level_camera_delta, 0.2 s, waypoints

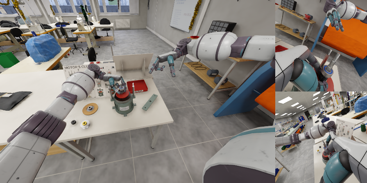R 153 316 514, -22 56 -80, -97 -1 26, 86, tips 21 -14 152, 21 129 153, 8 54 93. L -115 458 500, 47 56 -69, -83 0 -56, 10, tips 24 -36 153, 24 -78 155, 9 -56 79. Camera 630, 0 68 73, 100 0 0

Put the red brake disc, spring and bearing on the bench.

R499501500501500500499t500500500i500500500m500500500 L500490500500499501490t500477493i503522493m500500500
